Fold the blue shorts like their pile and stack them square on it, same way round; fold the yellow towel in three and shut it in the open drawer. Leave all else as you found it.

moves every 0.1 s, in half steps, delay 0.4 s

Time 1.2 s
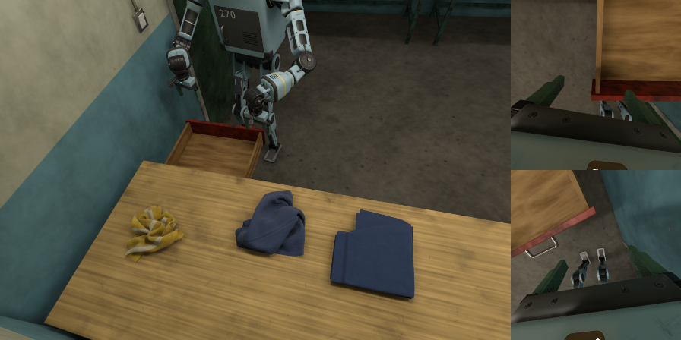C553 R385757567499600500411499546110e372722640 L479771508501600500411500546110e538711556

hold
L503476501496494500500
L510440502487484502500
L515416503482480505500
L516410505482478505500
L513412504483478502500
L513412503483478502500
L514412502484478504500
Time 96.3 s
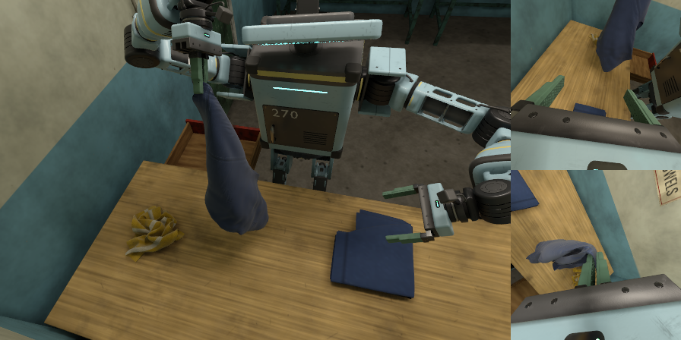C553 R460603377494574433460437433004e409608443 L565671332417553515518500598110e651658387

hold
hold
hold
hold
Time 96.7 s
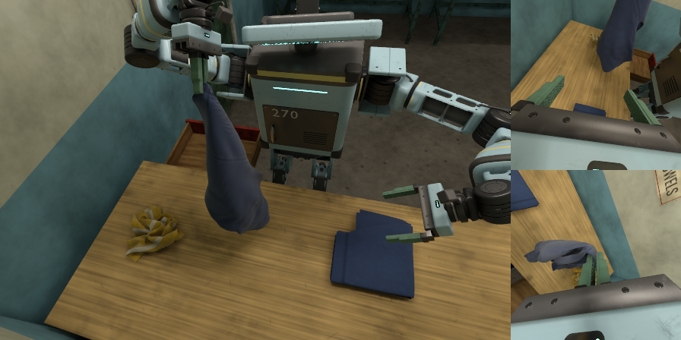C553 R460603377494574433460437433004e409608443 L565671332417553515518500598110e651658387

hold
hold
hold
hold
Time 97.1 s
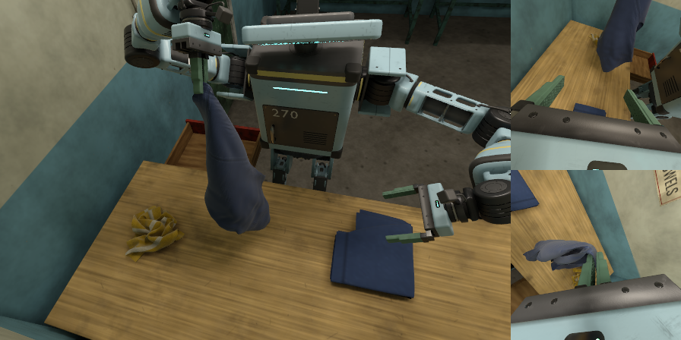C553 R460603377494574433460437433004e409608443 L565671332417553515518500598110e651658387

hold
hold
hold
hold
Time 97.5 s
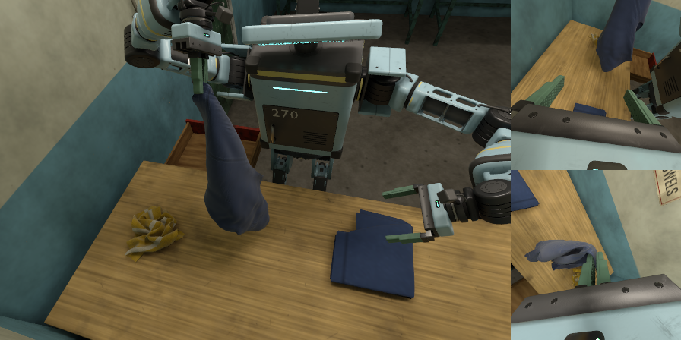C553 R460603377494574433460437433004e409608443 L565671332417553515518500598110e651658387

hold
hold
R500498500500508491500
R500498500500516482500
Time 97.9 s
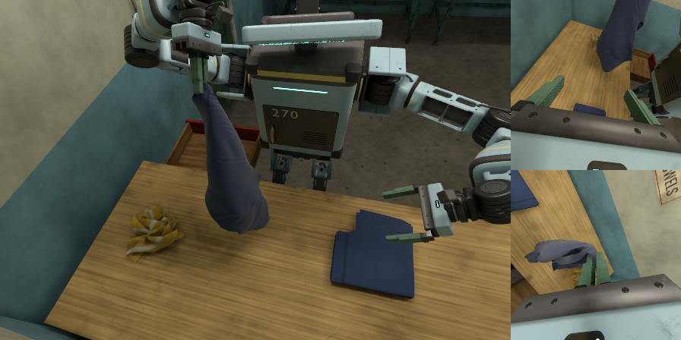C553 R460603377494574433460437433004e409608443 L565671332417553515518500598110e651658387

R500498500499518480500
R500498500499518480500
R500498500498516479500
R500498500498516479500
R500498500499518480500
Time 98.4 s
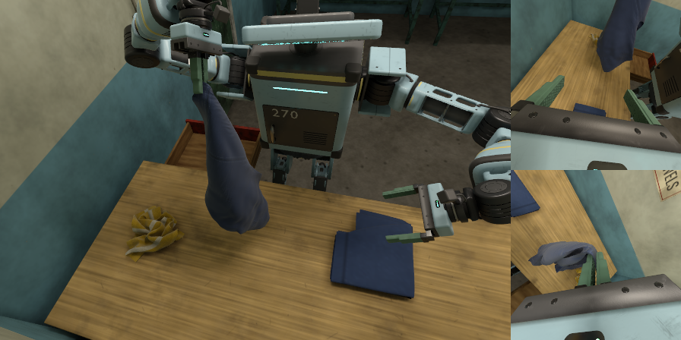C553 R460603377495575434452440436004e409608443 L565671332417553515518500598110e651658387

R500498500499518480500
R502498499499518480500
R500498500499518480500e497498508
R500498500499518480500
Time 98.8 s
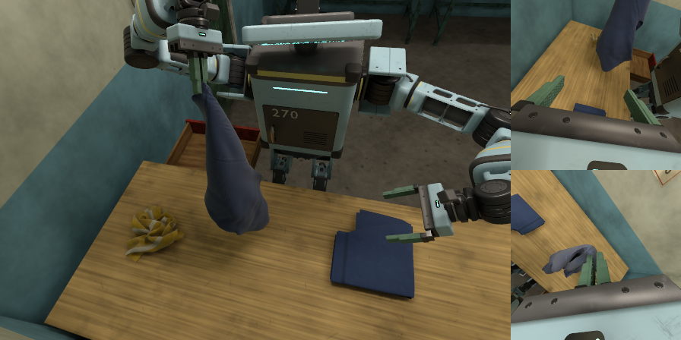C553 R460603377498575434435448444004e408609443 L565671332417553515518500598110e651658387

R500498500499518480500
R499502498499516480500
R500498500499516480500
R501498502501518479500
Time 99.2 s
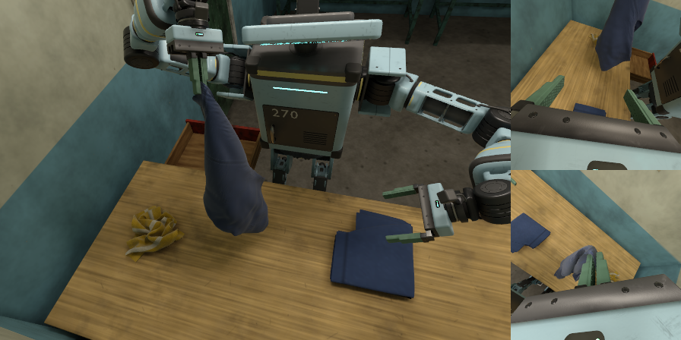C553 R460603377499575434421459454004e407609444 L565671332417553515518500598110e651658388

R500498500501518479500
R500498500502516481500
R500498500502516481500
R500498500499518480500
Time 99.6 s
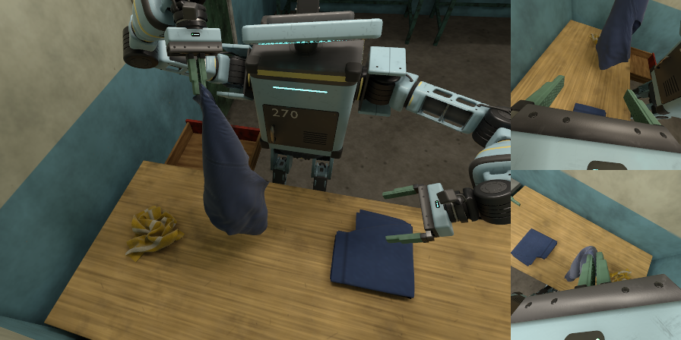C553 R460603377502575433410473467004e406609445 L565671332417553515518500598110e651658388

R500498500499518480500
R500498500501518479500
R500498500502518479500
R499498498502516481500
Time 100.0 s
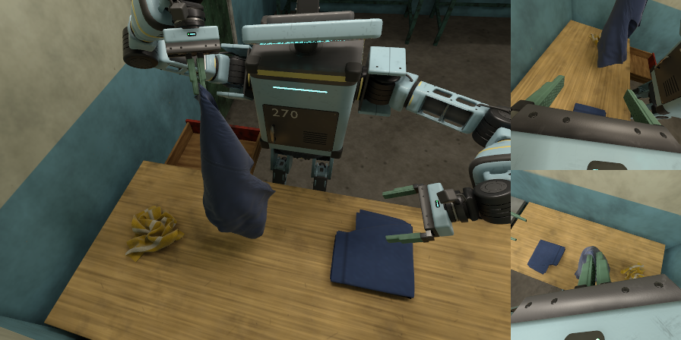C553 R460603377505575434403487479004e406610445 L565671332417553515518500598110e651658388

R499498498502516481500
R500498500502518481500e499496507
R500498500502518481500
R501498502502518481500
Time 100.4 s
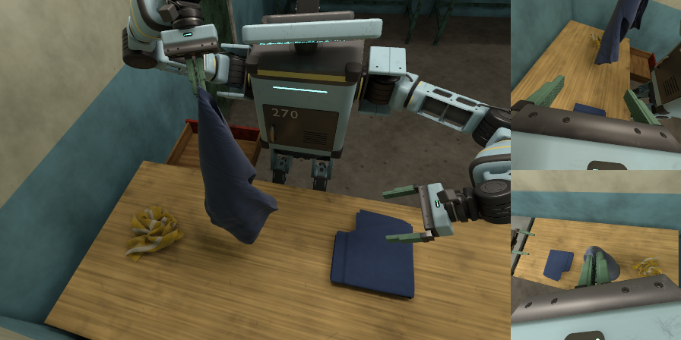C553 R460602377507575434400501491004e406610445 L565671332417553515518500598110e651658388

R501496502502516481500
R500498500503516480500
R499500498502518479500
R501500497501518479500
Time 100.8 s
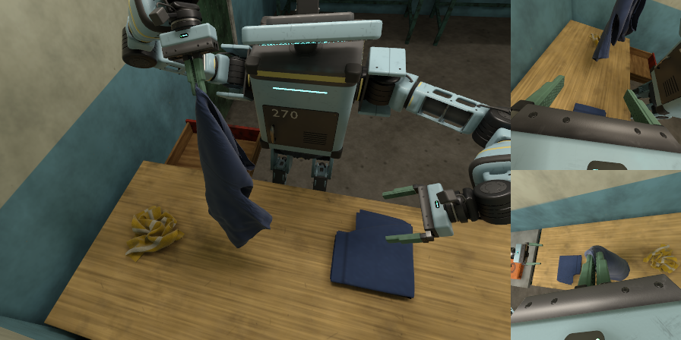C553 R459603376508575434401515505004e405610446 L565671332417553515518500598110e651658387

R500498500503518480500
R500498500504518482500
R500498500504516482500
R500498500503516480500
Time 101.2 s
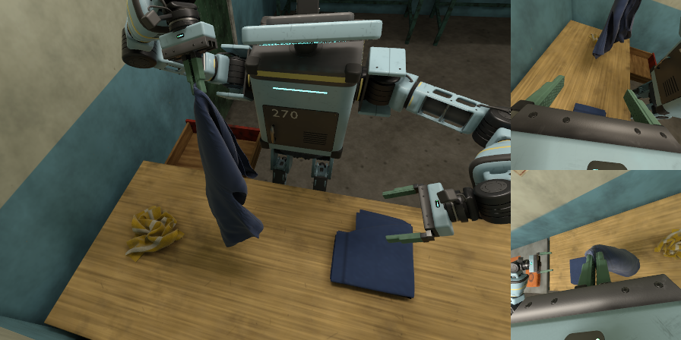C553 R459602376511575434406530518004e405611446 L565671332417553515518500598110e651658387

R500498500503518480500
R500498500503518480500
R500498500503518480500
R500498500503518480500e498496510
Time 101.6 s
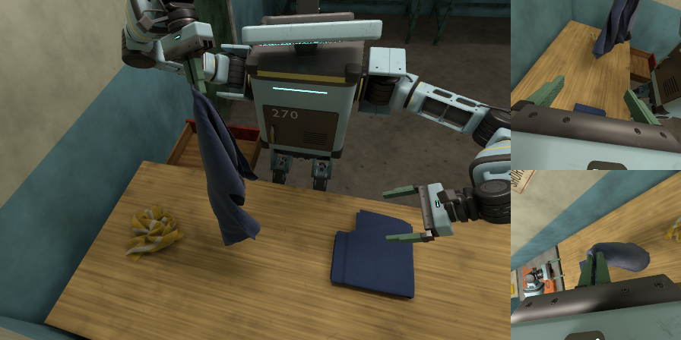C553 R459602376513575435415542531004e404611447 L565671332417553515518500598110e651658387

R500498500504516482500
R500498500504516482500
R500498500504518482500
R500500500504518482500
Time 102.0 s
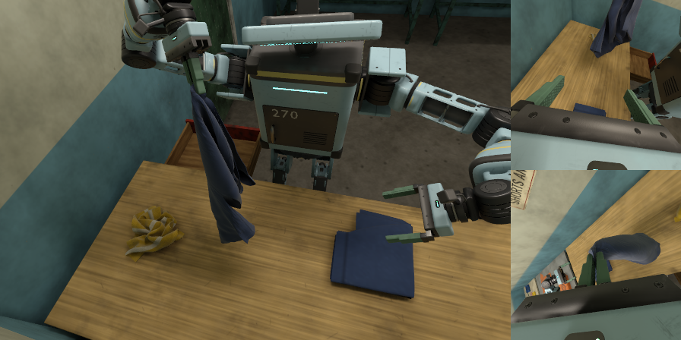C553 R459602376516575435427553544004e404611447 L565671332417553515518500598110e651658387

R500498500506516481500
R500498500506516481500
R500500500506518481500
R499500498504518482500
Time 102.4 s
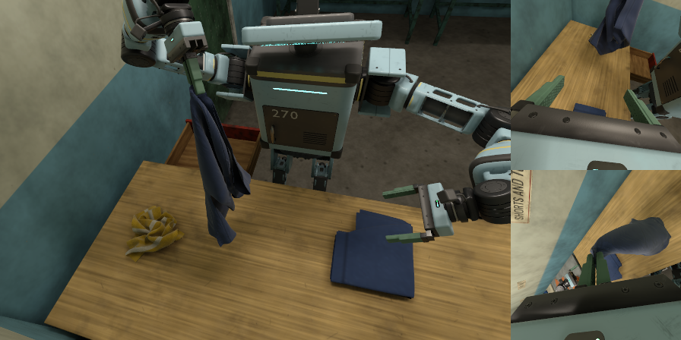C553 R459602376518575436442561554004e404611448 L565671332417553515518500598110e651658387

R499498498504518482500
R500498500506518481500
R500498500506516481500
R500498500506516481490
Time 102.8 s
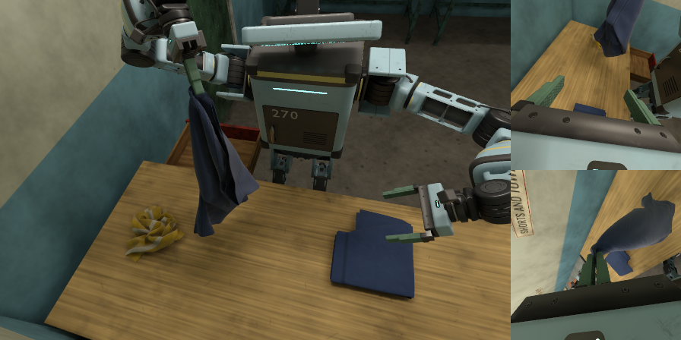C553 R459602376520575437459565564004e403611448 L565671332417553515518500598110e651658387

R500498500506518481500
R500498500507518483500
R500498500507518483500
R500498500506518481500
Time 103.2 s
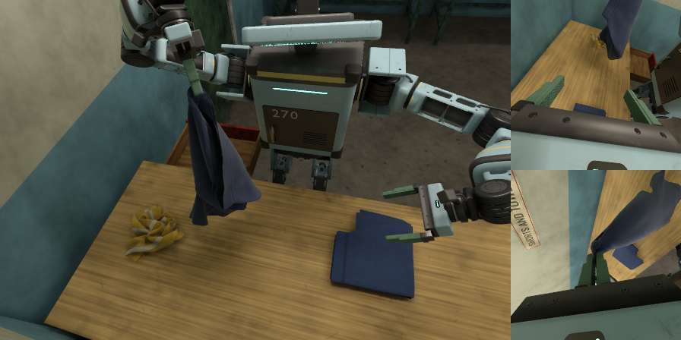C553 R459602375522575437477567571004e403611449 L565671332417553515518500598110e651658387

R500498500506516481500
R500498500509516482500
R500498500509518482500
R500498500506518481500e500494509
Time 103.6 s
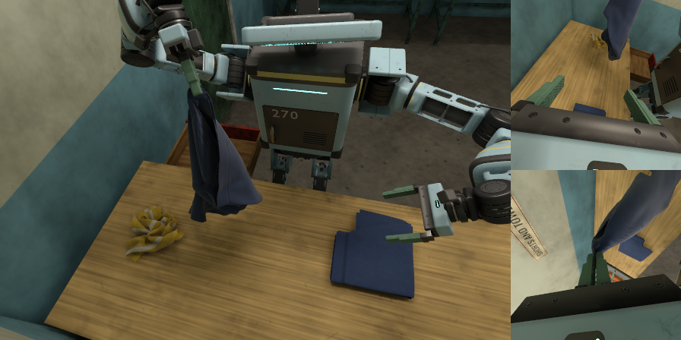C553 R459602375524575438497564577004e403611449 L565671332417553515518500598110e651658387

R500498500505516484500
R500498500503510489500
hold
hold
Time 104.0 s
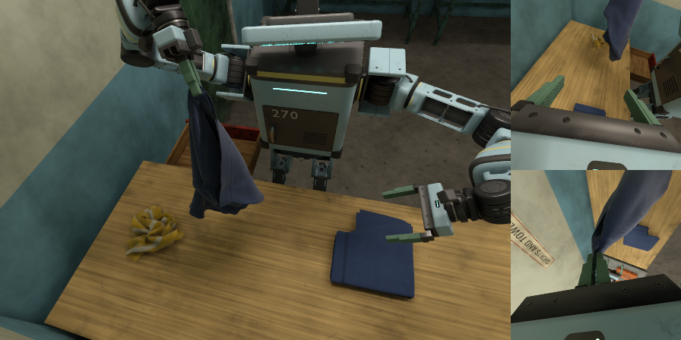C553 R459602375527575439516559579004e403611449 L565671332417553515518500598110e651658387

hold
hold
hold
hold
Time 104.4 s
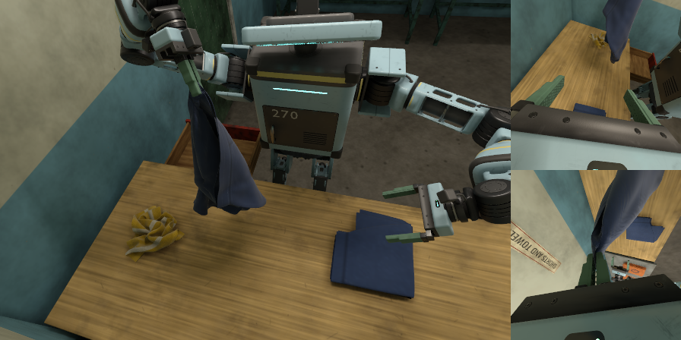C553 R459602375528574439527555579004e403611450 L565671332417553515518500598110e651658387

hold
hold
hold
hold
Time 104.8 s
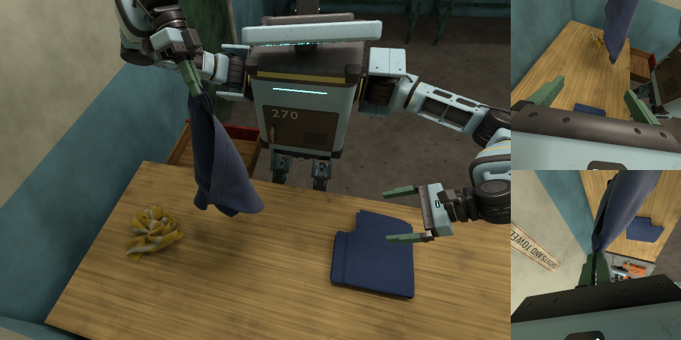C553 R459602375528574439527555579004e403611450 L565671332417553515518500598110e651658387

hold
hold
hold
hold
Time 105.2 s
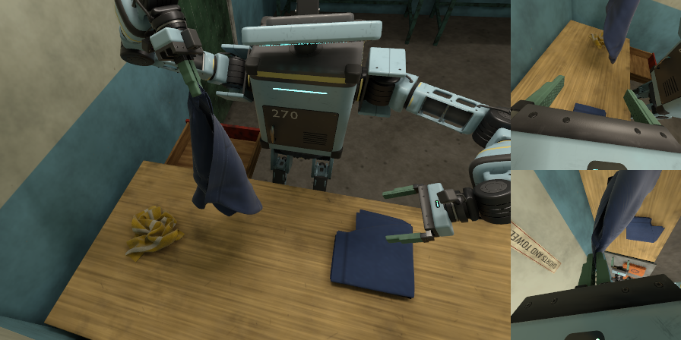C553 R459602375528574439527555579004e403611450 L565671332417553515518500598110e651658387

hold
hold
hold
hold
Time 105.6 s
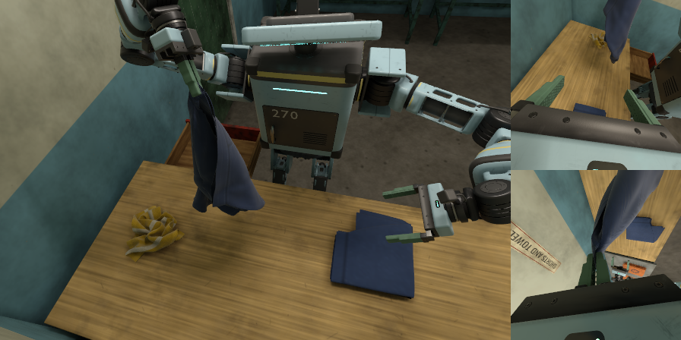C553 R459602375528574439527555579004e403611450 L565671332417553515518500598110e651658387

hold
hold
hold
hold
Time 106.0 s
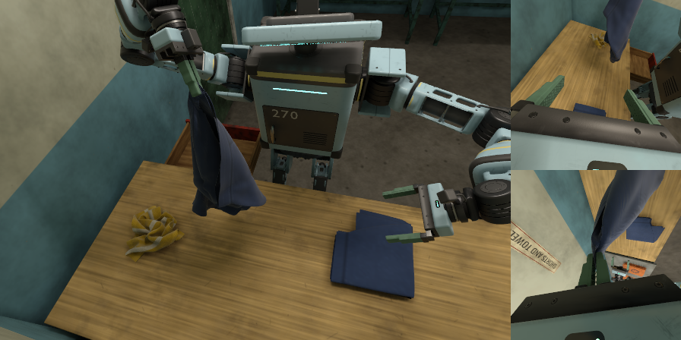C553 R459602375528574439527555579004e403611450 L565671332417553515518500598110e651658387

hold
hold
hold
hold
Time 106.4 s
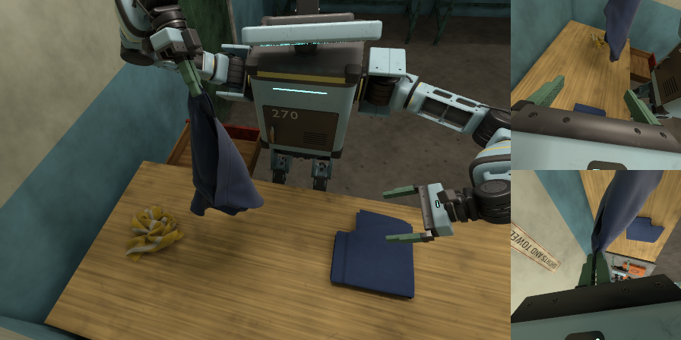C553 R459602375528574439527555579004e403611450 L565671332417553515518500598110e651658387

hold
hold
hold
hold
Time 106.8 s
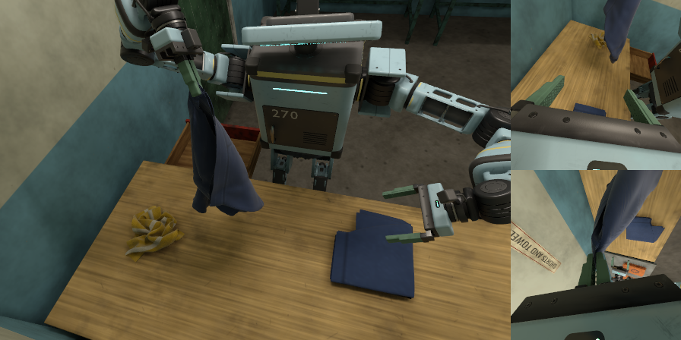C553 R459602375528574439527555579004e403611450 L565671332417553515518500598110e651658387

hold
hold
hold
hold
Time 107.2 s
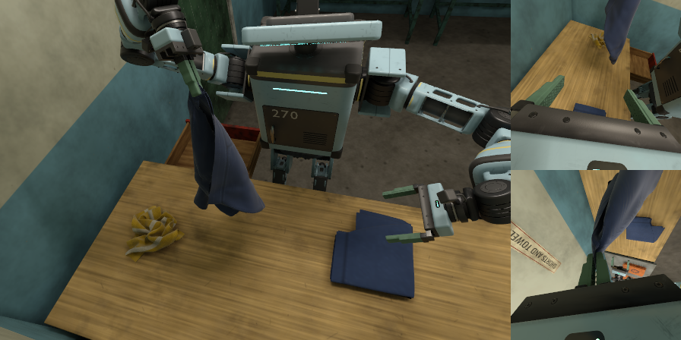C553 R459602375528574439527555579004e403611450 L565671332417553515518500598110e651658387

hold
hold
hold
hold
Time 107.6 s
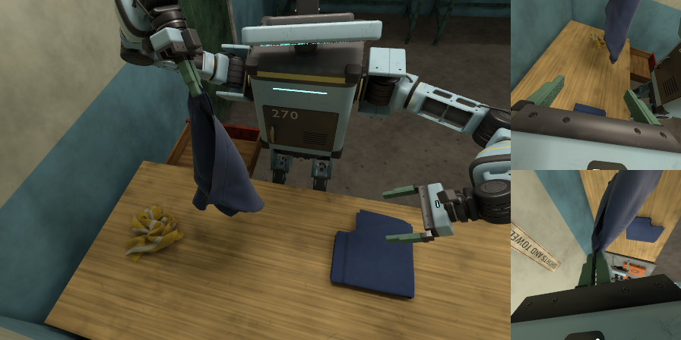C553 R459602375528574439527555579004e403611450 L565671332417553515518500598110e651658387

hold
hold
hold
hold
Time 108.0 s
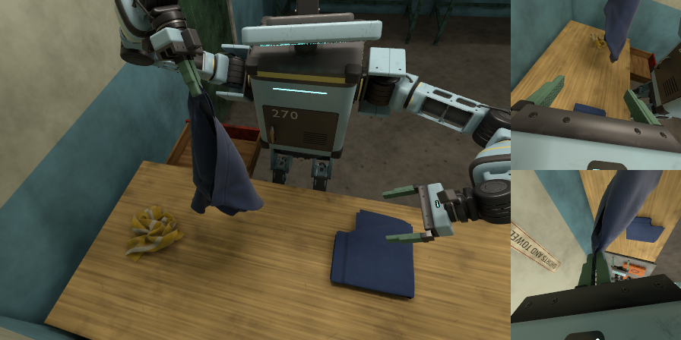C553 R459602375528574439527555579004e403611450 L565671332417553515518500598110e651658387

hold
hold
hold
hold
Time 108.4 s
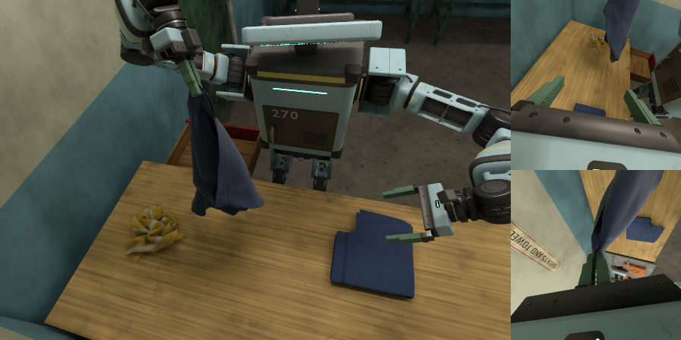C553 R459602375528574439527555579004e403611450 L565671332417553515518500598110e651658387

hold
hold
hold
hold
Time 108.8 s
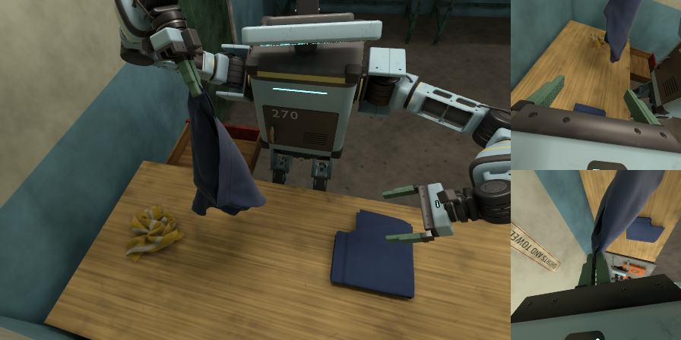C553 R459602375528574439527555579004e403611450 L565671332417553515518500598110e651658387

hold
hold
hold
hold
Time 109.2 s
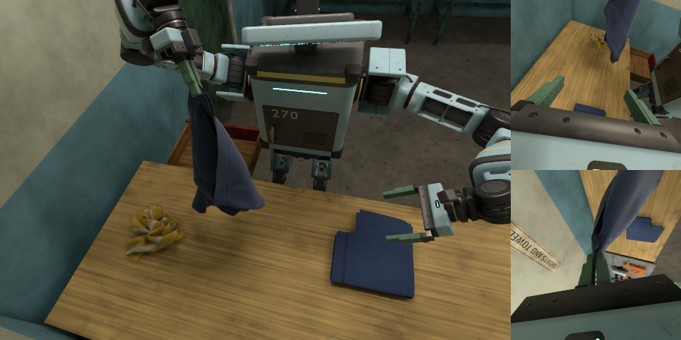C553 R459602375528574439527555579004e403611450 L565671332417553515518500598110e651658387

hold
hold
hold
hold
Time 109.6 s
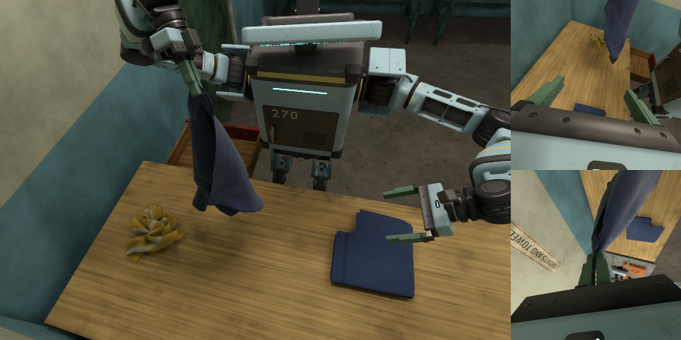C553 R459602375528574439527555579004e403611450 L565671332417553515518500598110e651658387

hold
hold
hold
hold
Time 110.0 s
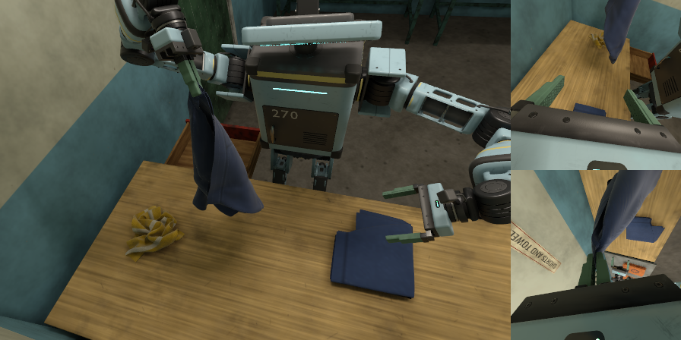C553 R459602375528574439527555579004e403611450 L565671332417553515518500598110e651658387

hold
hold
hold
hold
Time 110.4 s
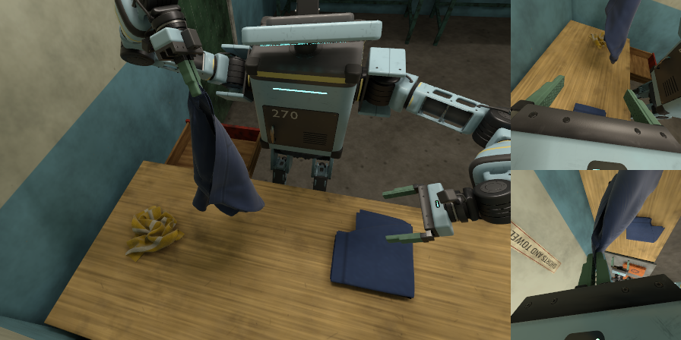C553 R459602375528574439527555579004e403611450 L565671332417553515518500598110e651658387

hold
hold
hold
hold
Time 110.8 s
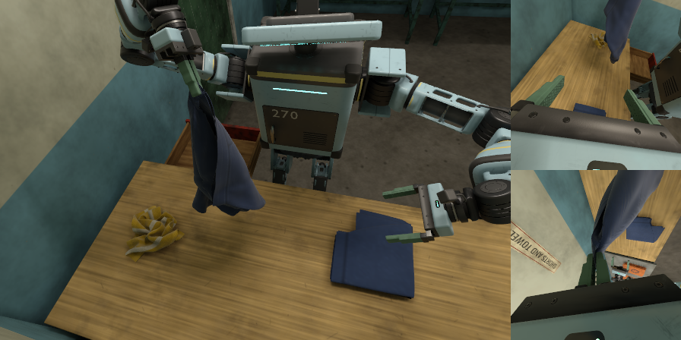C553 R459602375528574439527555579004e403611450 L565671332417553515518500598110e651658387

hold
hold
hold
hold
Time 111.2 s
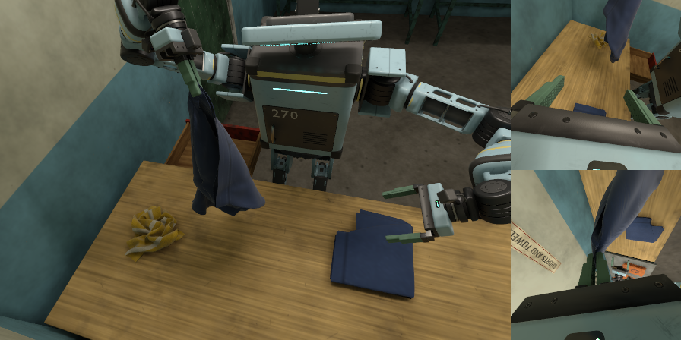C553 R459602375528574439527555579004e403611450 L565671332417553515518500598110e651658387

hold
hold
hold
hold
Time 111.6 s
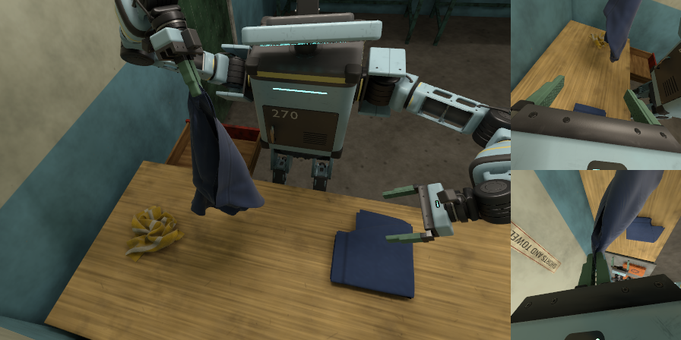C553 R459602375528574439527555579004e403611450 L565671332417553515518500598110e651658387

hold
hold
hold
hold
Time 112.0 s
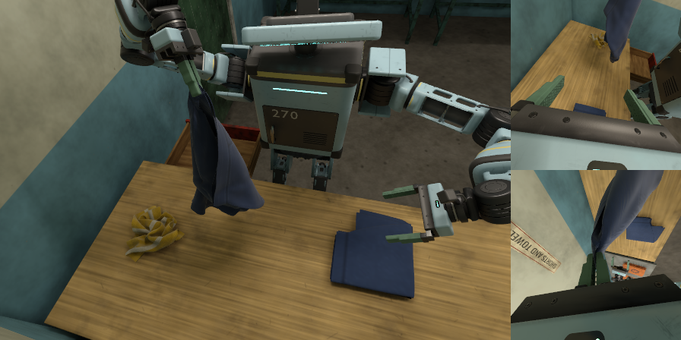C553 R459602375528574439527555579004e403611450 L565671332417553515518500598110e651658387

hold
hold
hold
hold
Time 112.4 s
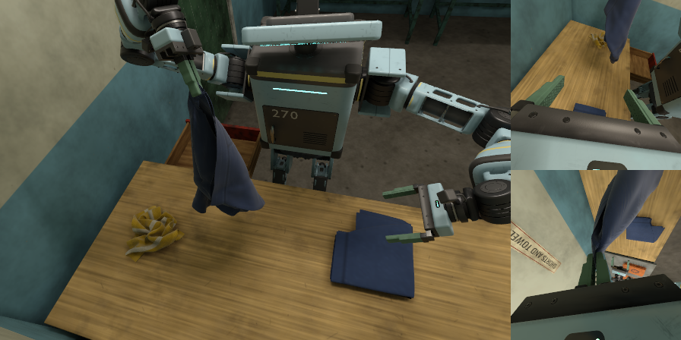C553 R459602375528574439527555579004e403611450 L565671332417553515518500598110e651658387

hold
hold
hold
hold
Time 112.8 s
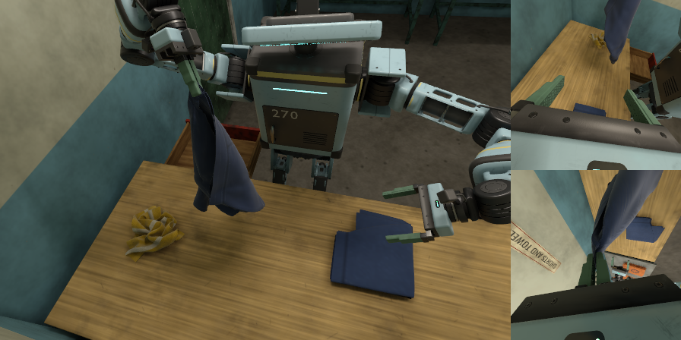C553 R459602375528574439527555579004e403611450 L565671332417553515518500598110e651658387

hold
hold
hold
hold
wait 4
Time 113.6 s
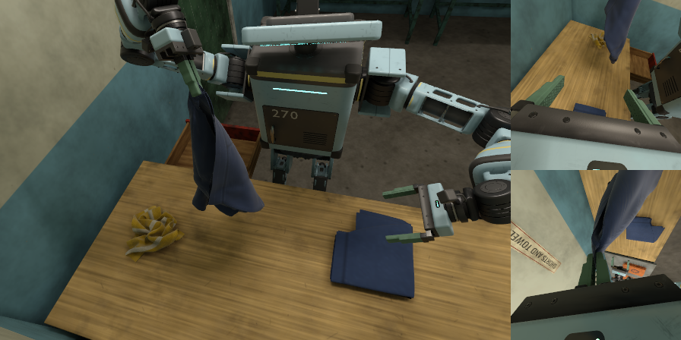C553 R459602375528574439527555579004e403611450 L565671332417553515518500598110e651658387

hold
hold
hold
hold
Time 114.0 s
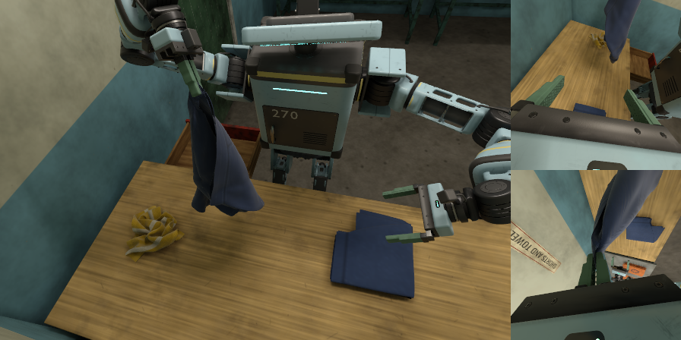C553 R459602375528574439527555579004e403611450 L565671332417553515518500598110e651658387

hold
hold
hold
hold
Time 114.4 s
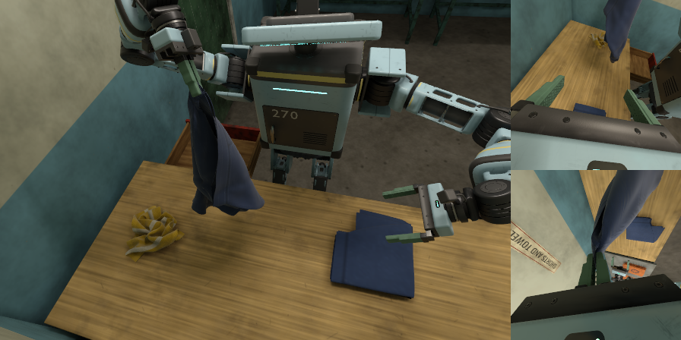C553 R459602375528574439527555579004e403611450 L565671332417553515518500598110e651658387

hold
R501498502498496505500
R501498502497490511500
R500498500493488513500
R500500500493488513500
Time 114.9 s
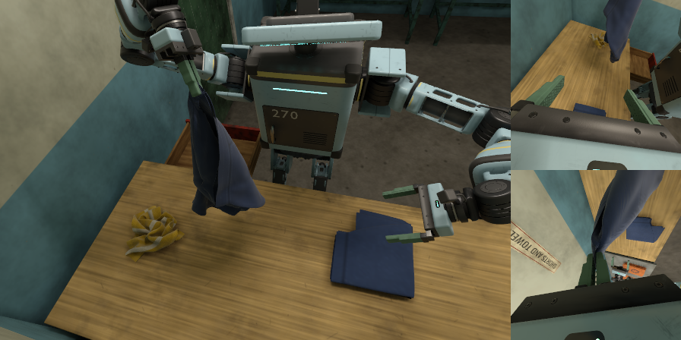C553 R459602375528574439527555579004e403611450 L565671332417553515518500598110e651658387

R499500503495488512500
R501498502495486512500
R500498500495486512500
R500498500494488514500
